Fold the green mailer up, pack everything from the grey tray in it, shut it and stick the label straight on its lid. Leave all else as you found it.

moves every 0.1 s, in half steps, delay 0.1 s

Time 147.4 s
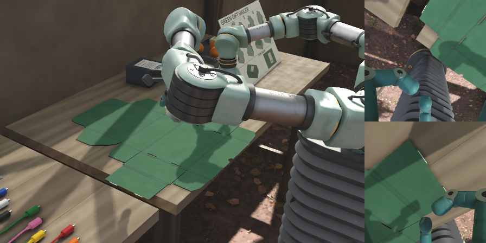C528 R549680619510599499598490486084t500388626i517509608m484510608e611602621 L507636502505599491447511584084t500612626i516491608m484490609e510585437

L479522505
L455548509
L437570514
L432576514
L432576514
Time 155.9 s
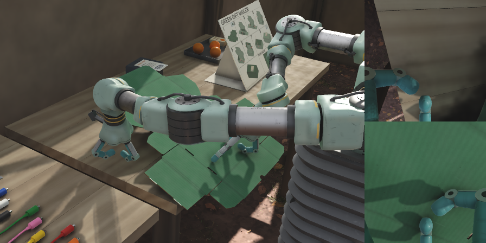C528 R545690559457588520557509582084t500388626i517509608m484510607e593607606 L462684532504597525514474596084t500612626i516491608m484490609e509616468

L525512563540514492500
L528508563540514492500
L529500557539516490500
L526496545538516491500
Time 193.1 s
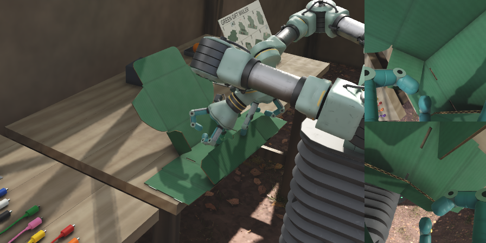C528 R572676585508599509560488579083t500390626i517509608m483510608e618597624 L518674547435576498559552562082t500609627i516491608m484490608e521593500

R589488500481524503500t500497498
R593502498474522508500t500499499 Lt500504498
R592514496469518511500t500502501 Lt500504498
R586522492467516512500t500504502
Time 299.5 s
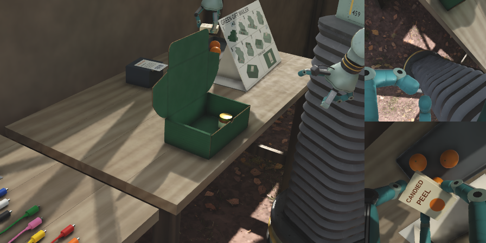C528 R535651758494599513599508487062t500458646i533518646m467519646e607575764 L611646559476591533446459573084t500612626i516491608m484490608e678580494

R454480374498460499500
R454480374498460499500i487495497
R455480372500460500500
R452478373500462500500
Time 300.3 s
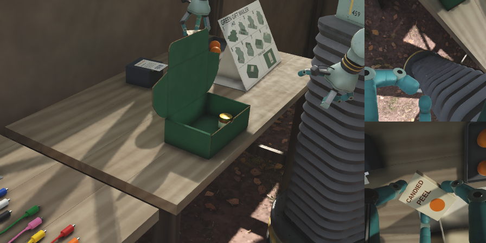C528 R518645713489599509593507535062t500458646i533519646m467519646e585579749 L611646559476591533446459573084t500612626i516491608m484490608e678580494

R476480369500456500500
R495480371500454500500
R516482374499454502500
R542484380499454502500
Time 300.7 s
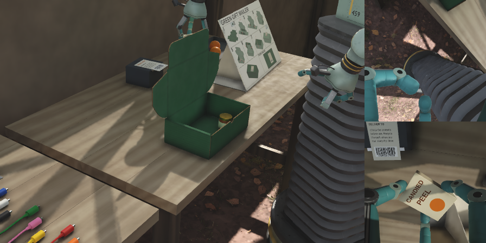C528 R514642691488599506581507558062t500458646i533519646m467519646e574579737 L611646559476591533446459573084t500612626i516491608m484490608e678580494

R563488386499454502500
R580490394500454500500
R590490399500454500500
R594490401500454500500
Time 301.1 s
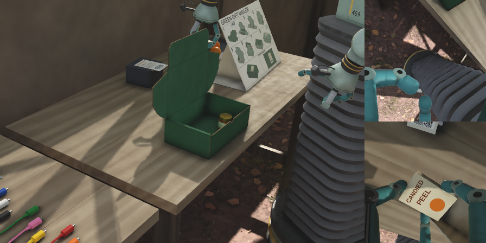C528 R525641671486599502562508578062t500458646i533519646m467519646e570579731 L611646559476591533446459573084t500612626i516491608m484490608e678580494

R595490399500454500500
R593488398500456500500
R591488397498456499500
R588488396499454497500
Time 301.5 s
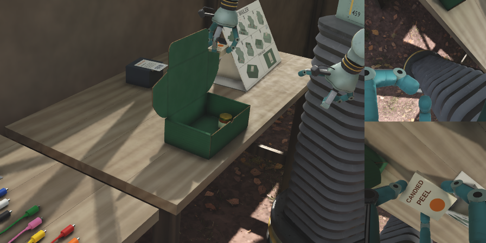C528 R541639653485599498538507592062t500458646i533519646m467519646e566579725 L611646559476591533446459573084t500612626i516491608m484490608e678580494

R584488394501454498500
R568494386500454500500
R547504378500456500500
R516518374498458499500
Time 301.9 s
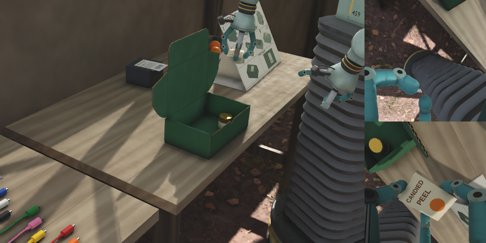C528 R554638634487599494511507599062t500458646i533519646m467519646e559579710 L611646559476591533446459573084t500612626i516491608m484490608e678580494

R488528377498462499500
R460538385500468500500
R440542394500474500500
R428546399500478500500
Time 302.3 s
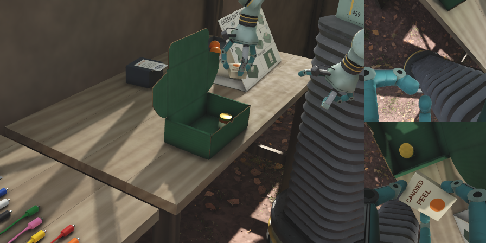C528 R552644612489599492489507599062t500458646i533519646m467519646e555581690 L611646559476591533446459573084t500612626i516491608m484490608e678580494

R422546403497480501500i487495497m514495496
R421550409497480501500
R426554418499482502500
R441560443499486502500
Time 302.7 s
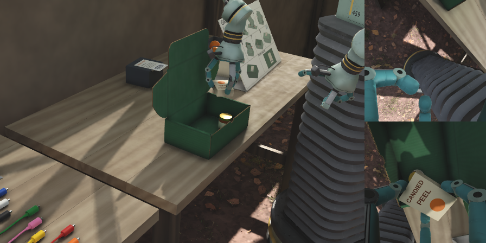C528 R539653594491599490476507597062t500459646i533519646m467519646e556585672 L611646559476591533446459573084t500612626i516491608m484490608e678580494

R460568472
R475576497
R485582508
R491584509
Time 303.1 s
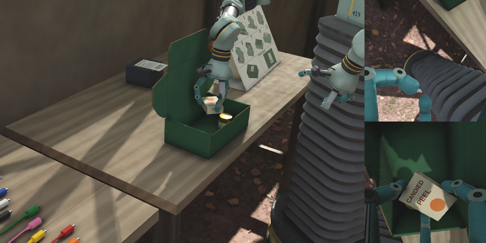C528 R532665589491599490472507596062t500459646i533519646m467519646e559592661 L611646559476591533446459573084t500612626i516491608m484490608e678580494

R497584507
R499570506
R501552503
R501528503
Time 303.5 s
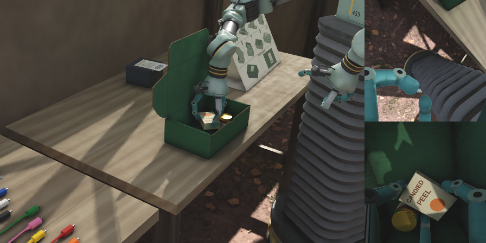C528 R531680589491599490472507596062t500459646i533519646m467519646e561601659 L611646559476591533446459573084t500612626i516491608m484490608e678580494

hold
hold
hold
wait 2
Ri486496497
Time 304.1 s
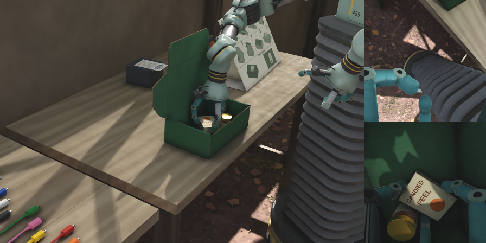C528 R531682589491599490472507596062t500459646i533519646m467519646e562604659 L611646559476591533446459573084t500612626i516491608m484490608e678580494

R501496507
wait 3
R501498503t500506499i488496497m512496497
Rt500503500i495498499m505498499
Rt500499500i501500500m499500500
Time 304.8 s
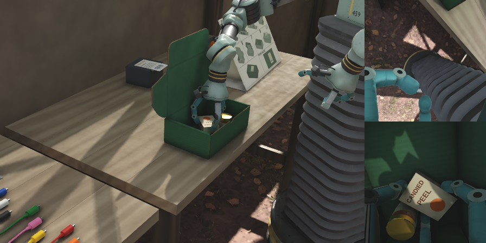C528 R530682590491599490472507596063t500459646i533520646m467519646e562604659 L611646559476591533446459573084t500612626i516491608m484490608e678580494

Rt500498500i502501500m499501500
Rt500497500i502502500m498501500
Rt500496500i503502500m497502500
Rt500498500m497502500
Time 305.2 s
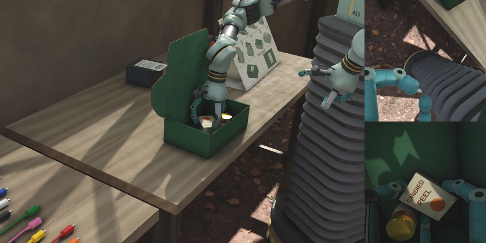C528 R530683590491599490472507596067t500457646i536520647m465520646e562604659 L611646559476591533446459573084t500612626i516491608m484490608e678580494

hold
R501494503i502501500
R501480503
R501460503i501501500
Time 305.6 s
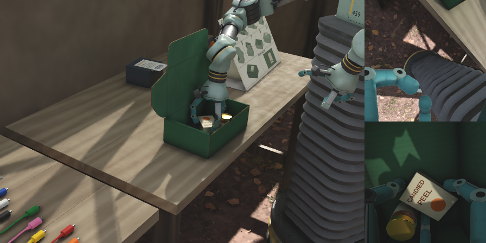C528 R530683590491599490472507596072t500454646i537522647m463522646e562604659 L611646559476591533446459573084t500612626i516491608m484490608e678580494

R504434502i501501500
R507410499
R519392498i502502500m498501500
R531384499500504500500i502501500
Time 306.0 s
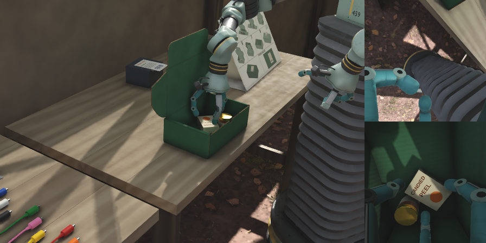C528 R531673589490599490472507596073t500454646i538522647m462522646e560598661 L611646559476591533446459573084t500612626i516491608m484490608e678580494

R550404526500514500500e484452543
R565432560500524500500
R574460591498534499500
R576472605498536499500
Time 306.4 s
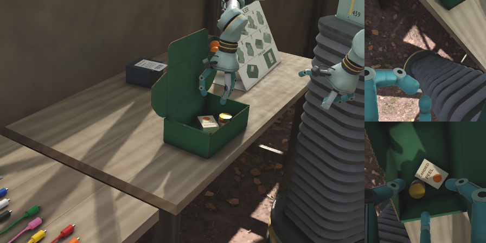C528 R538657593489599490478507597075t500454646i540523647m461523646e557588668 L611646558476591533446459573084t500612626i516491608m484490608e678580494

R576478610498538499500
R576482610498538499500
R572482610498540499500
R562480612498542499500
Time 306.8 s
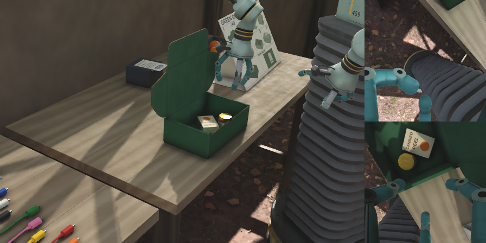C528 R551652611487599491501509600075t500454646i540523647m461523646e556587687 L611646559476591533446459573084t500612626i516491608m484490608e678580494

R544478612498544499500
R522476612498544499500
R492474609498544499500
R465472605500546500500
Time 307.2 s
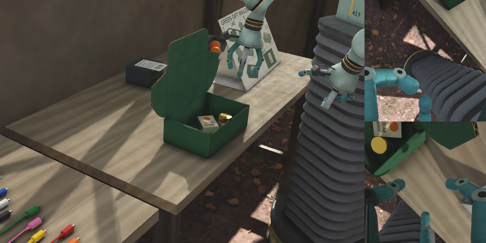C528 R559649631485599493526510596075t500454646i540523647m461523646e558586704 L611646559476591533446459573084t500612626i516491608m484490608e678580494

R440472598500544500500
R422472594499544502500
R412474591497542501500
R409476592497542501500
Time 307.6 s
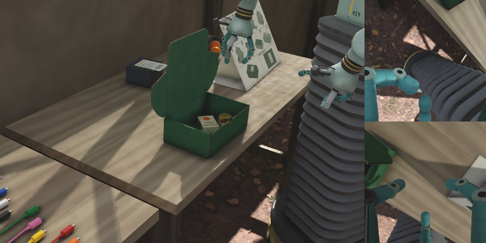C528 R550645648483599497551511585075t500454646i540523647m461523646e564583720 L611646559476591533446459573084t500612626i516491608m484490608e678580494

R411480593499542502500
R413484594499542502500
R416488597499540502500
R419490599499540502500
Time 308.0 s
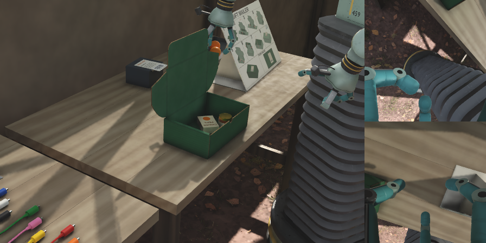C528 R534641664483598500571512569075t500454646i540523647m461523646e569581730 L611646559476591533446459573084t500612626i516491608m484490608e678580494

R428494605499540502500
R436498611499540502500
R450504618499538502500
R465508623499536502500
